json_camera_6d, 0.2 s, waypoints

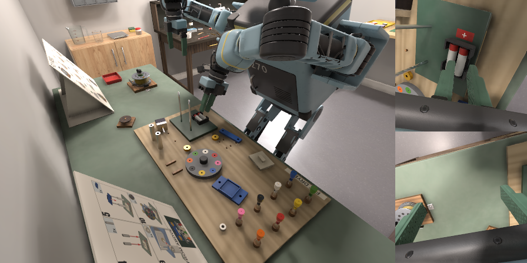R -90 -367 899, 3 77 64, 55 52 -65, 110. L 30 -92 813, -32 86 40, 76 -2 65, 19. Base. Camera 522, -3 -77 -64
{"right": {"position": [-0.090, -0.367, 0.899], "rotation": [0.832, -0.371, 0.413, 0.554, 0.522, -0.648], "gripper": 0.110}, "left": {"position": [0.030, -0.092, 0.813], "rotation": [-0.559, -0.518, 0.647, 0.763, -0.016, 0.646], "gripper": 0.019}, "base": [0.000, 0.000, 0.000]}

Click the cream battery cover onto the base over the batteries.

{"right": {"position": [-0.090, -0.367, 0.899], "rotation": [0.832, -0.372, 0.412, 0.554, 0.522, -0.648], "gripper": 0.110}, "left": {"position": [0.030, -0.094, 0.812], "rotation": [-0.559, -0.516, 0.649, 0.764, -0.016, 0.645], "gripper": 0.019}, "base": [0.000, 0.000, 0.000]}
